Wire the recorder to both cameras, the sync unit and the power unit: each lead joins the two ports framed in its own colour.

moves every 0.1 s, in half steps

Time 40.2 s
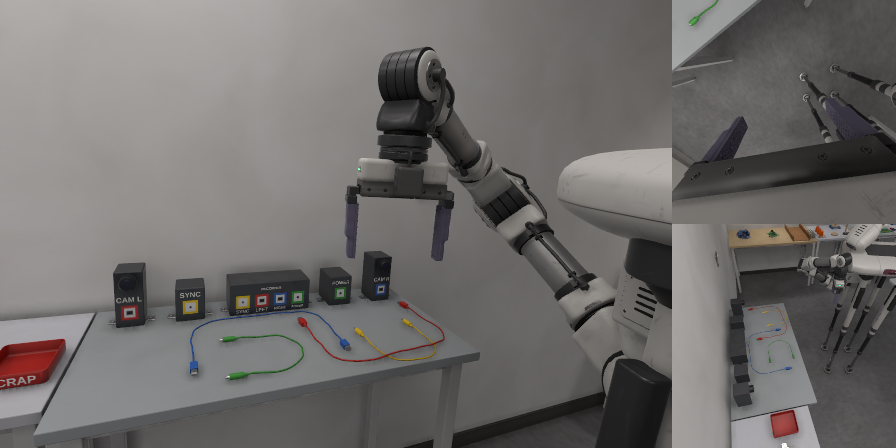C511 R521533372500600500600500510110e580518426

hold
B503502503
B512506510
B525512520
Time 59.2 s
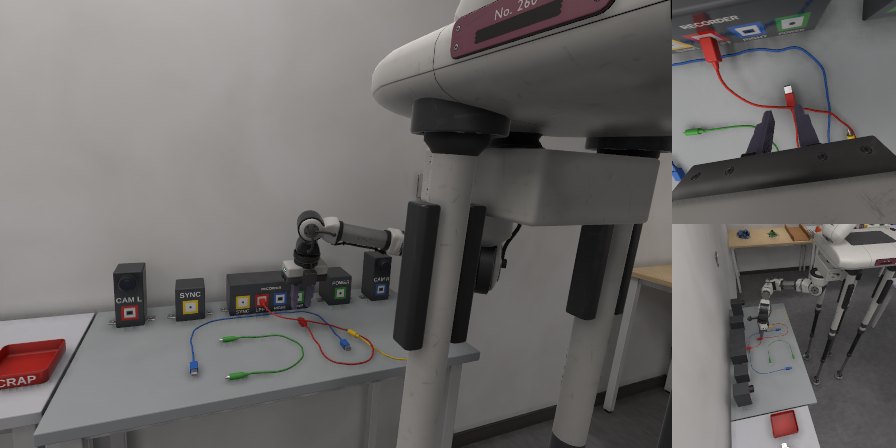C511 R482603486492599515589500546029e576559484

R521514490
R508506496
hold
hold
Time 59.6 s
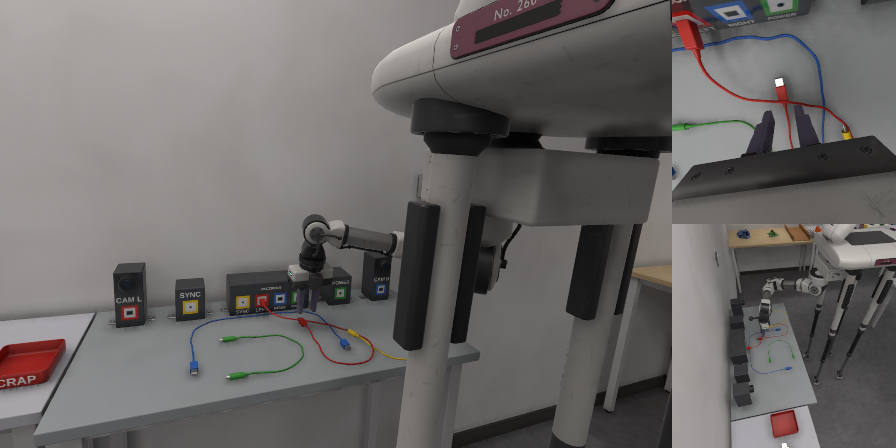C511 R485605484493599512588500547029e579560483

R506508492495500497500
R510518482490500493500
R512532475484500492500
R512544475481500489500
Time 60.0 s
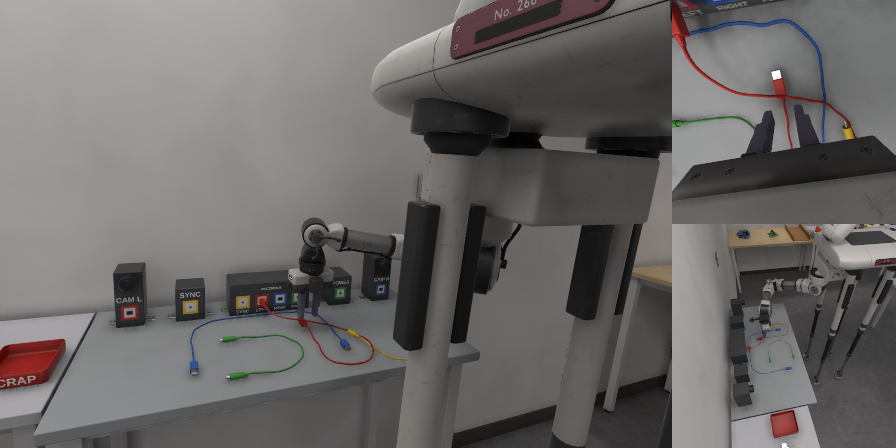C511 R486608481497600506588500547029e578561483

R510548482486500493500
R503542495493500496500
R495524511e494514498
R486508524
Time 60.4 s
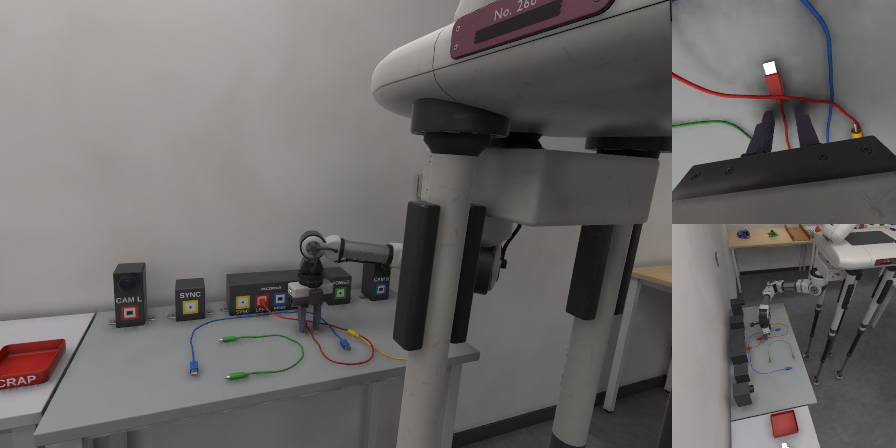C511 R487616480501600500588500547029e578565482

R481502535
R479500541
R478500543
R478500543
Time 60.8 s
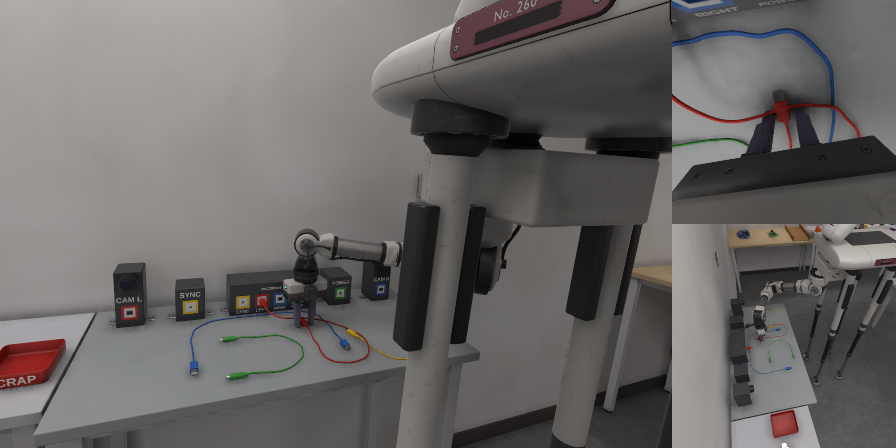C511 R483616488501600500589500547029e573564484

R479500539
R483500532502500501500
R492498516507500504500
R500496500514500507500e518506495
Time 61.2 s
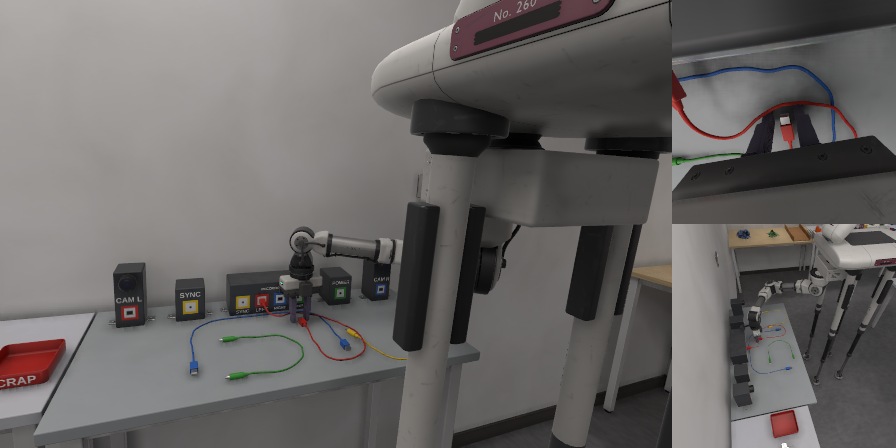C511 R480616494500600501588500547029e570562485

R506494487525500512500
R511494481535500519500
R512496479545500523500
R511496481548500525500e553516478
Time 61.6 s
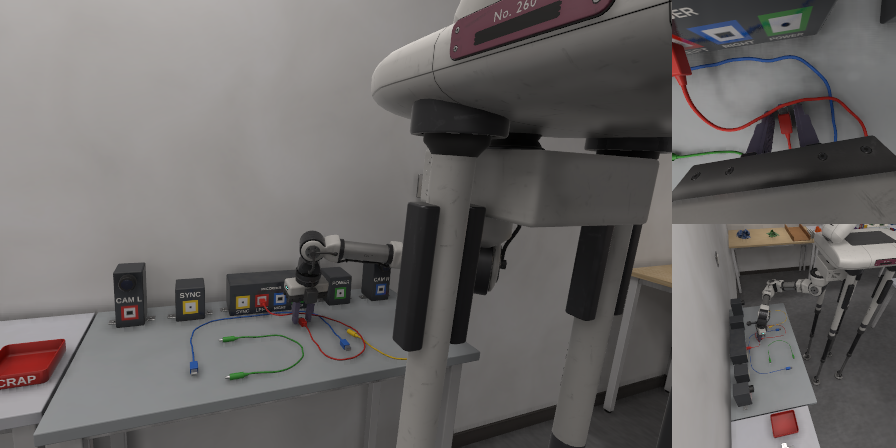C511 R482615491488596524589500546029e579564482

R506496487546500524500
R503496492542500524500
R499498497532500517500
R498500499521500512500
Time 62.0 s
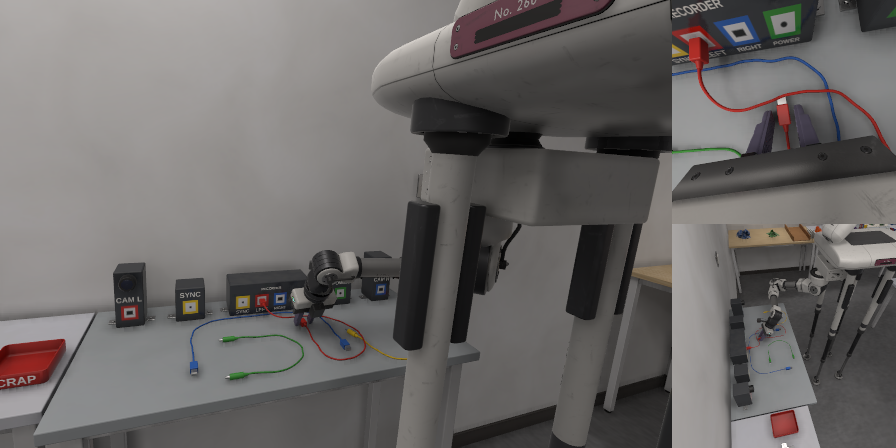C511 R482615489474582550588500547029e587566479

R500502500511500505500
hold
hold
hold
R499500502500500500471
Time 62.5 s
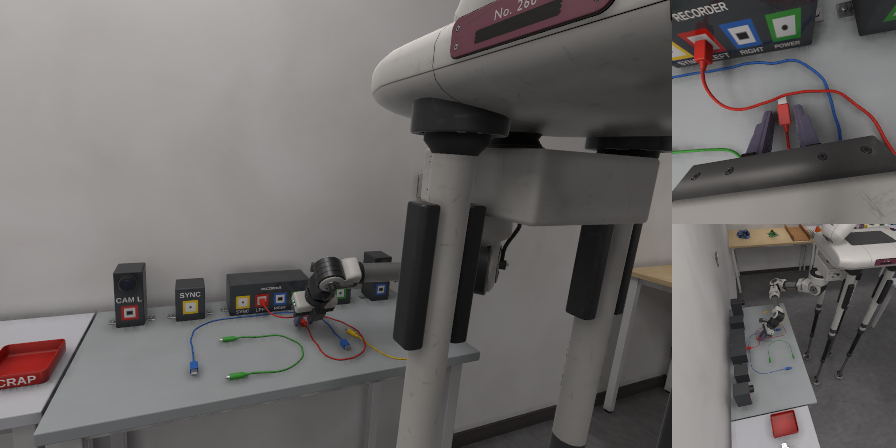C511 R482615489472579554588500547029e587567478

hold
hold
hold
hold
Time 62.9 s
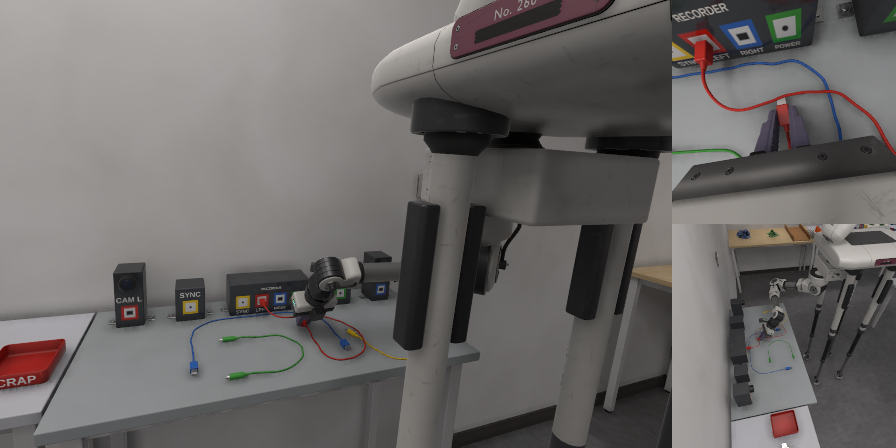C511 R482615489472579554588500547015e587567478

hold
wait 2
R505490486
R508476474
R504452462e491494506
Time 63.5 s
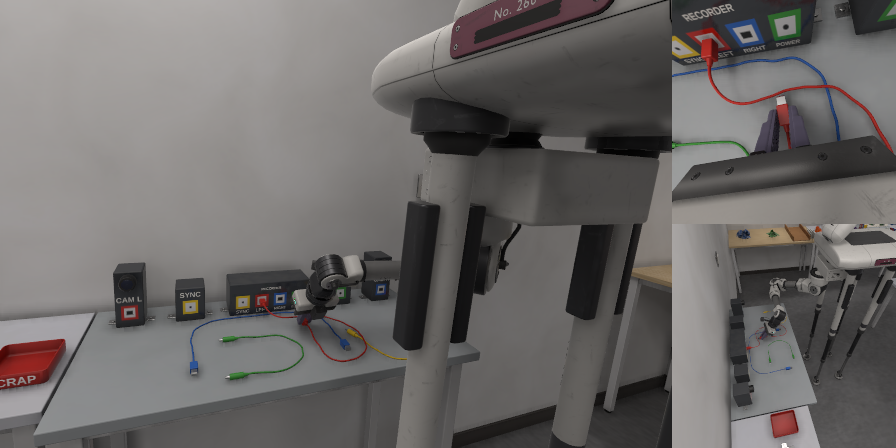C511 R483612486472579554588500547015e588566478

R492434458500502500500e470490516
R459434460e425482529
R425450464500502500500e386448543
R402474470500502500500e366424544
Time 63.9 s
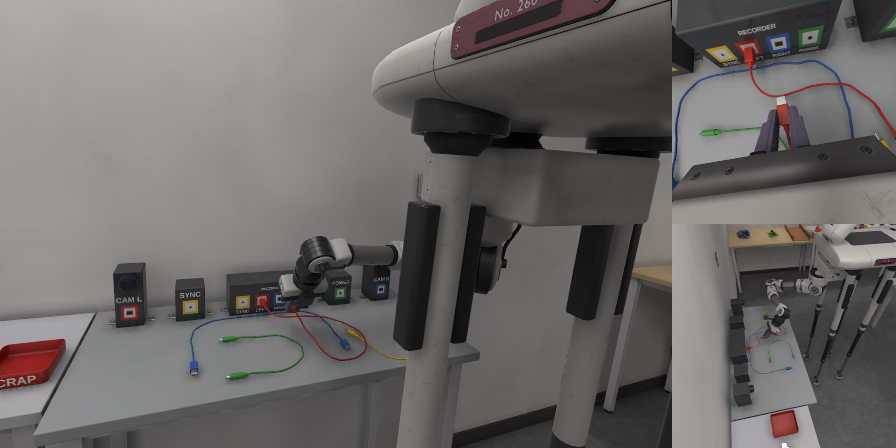C511 R473600478472579555589500545015e575561484

R393490476500502500500e363444528
R390500476500504500500e365476510
R390502476e372470500
R390502476500502500500e377468492
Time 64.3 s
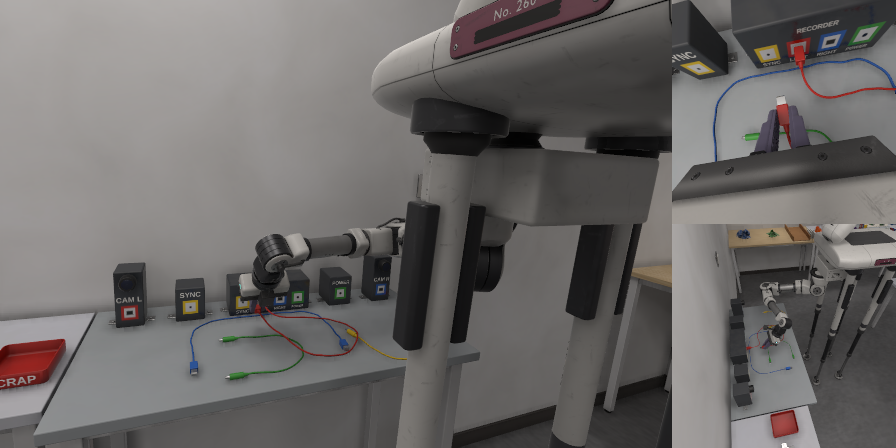C511 R451599473474579556590500543015e547552488

R389500478500502500500e384484482
R390500476499504502500
R389500478499504502500
R390500476
